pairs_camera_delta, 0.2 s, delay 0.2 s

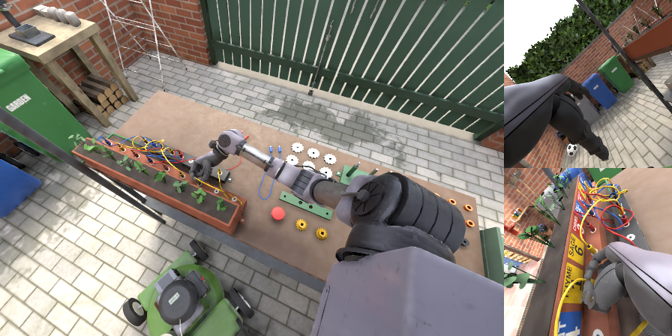R -216 56 772, -27 96 -8, -79 -18 58, 0, tips 16 38 107, 21 53 110, 5 44 65, -12 42 58, -28 40 53. L -374 526 442, -50 21 84, 66 72 21, 96, tips 15 12 123, 26 -105 124, 5 -106 125, -16 -106 122, -40 -102 103. Base. Head -63 60. Camera 783, 0 -50 -87

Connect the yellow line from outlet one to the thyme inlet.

R: position x=+3 y=-1 z=-4 rotation rx=-0.2 ry=+0.6 rz=-0.3 thumb thumb_x=+1 thumb_y=+10 thumb_z=-3 index index_x=+0 index_y=-8 index_z=-5 middle middle_x=+0 middle_y=+0 middle_z=-1 ring ring_x=+0 ring_y=+0 ring_z=+0 little little_x=+0 little_y=+0 little_z=-1 | L: position x=+1 y=+1 z=-1 rotation rx=+0.0 ry=+0.0 rz=+0.0 | base forward=+0 left=+0 turn_left=+0.0 | head pan=+0.1 tilt=+0.0
